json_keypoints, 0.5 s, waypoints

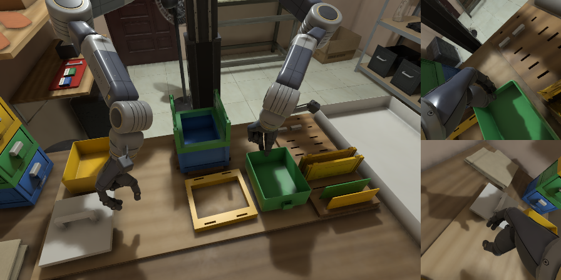R 630 -327 104, 15 22 -97, 8 -98 -21, 34, tips 15 22 124, 24 71 126, 6 71 126, -10 40 66, -21 39 59. L 527 91 84, 29 -1 -96, 96 -4 29, 0, tips 15 -41 125, 23 -54 125, 6 -54 125, -10 -40 62, -21 -40 56. Base. Camera 980 -164 627, -70 12 -70, 19 98 -2
{"right": {"points": [612.2, -352.6, 220.2, 627.6, -300.4, 109.9, 632.2, -353.0, 98.8], "thumb": [14.8, 22.2, 124.0], "index": [24.1, 71.1, 125.7], "middle": [6.4, 71.2, 125.8], "ring": [-9.7, 40.0, 65.6], "little": [-21.4, 39.0, 59.4]}, "left": {"points": [492.1, 92.0, 198.6, 536.5, 90.4, 86.7, 517.3, 91.2, 80.9], "thumb": [14.6, -40.9, 124.5], "index": [23.0, -54.3, 124.8], "middle": [6.3, -54.1, 125.4], "ring": [-9.6, -40.2, 61.7], "little": [-20.9, -40.1, 55.7]}, "base": [0.0, 0.0, 0.000]}

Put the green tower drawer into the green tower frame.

{"right": {"points": [612.0, -352.3, 220.5, 627.4, -299.9, 110.3, 632.0, -353.0, 99.1], "thumb": [14.7, 22.2, 123.9], "index": [24.1, 70.8, 125.7], "middle": [6.2, 70.9, 125.7], "little": [-21.7, 39.3, 58.9]}, "left": {"points": [481.4, 73.3, 300.1, 524.5, 81.7, 188.0, 505.6, 78.5, 182.2], "thumb": [17.5, -64.3, 114.2], "index": [21.4, -44.6, 121.1], "middle": [5.3, -42.9, 119.4], "ring": [-9.5, -40.6, 57.5], "little": [-21.1, -40.6, 52.7]}, "base": [0.0, 0.1, 0.000]}
